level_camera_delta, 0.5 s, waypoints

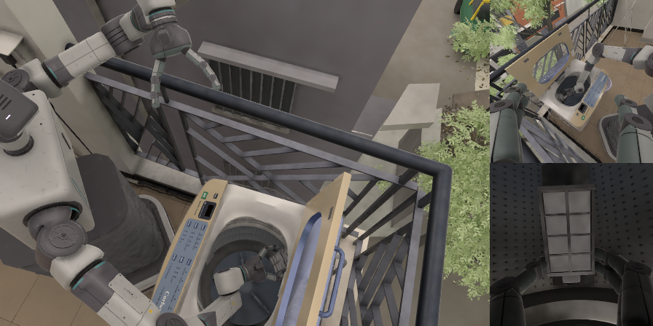R 130 1320 229, 85 38 37, -39 -2 92, 63, tips 0 -42 145, 12 38 146, -12 38 147. L -139 636 489, 27 61 -75, -96 15 -22, 126, tips 0 75 145, 12 -74 147, -12 -74 147. Camera 2001, 0 90 43, 100 0 0

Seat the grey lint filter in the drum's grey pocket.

R514500508509495473485t500532492i500474494m500474494
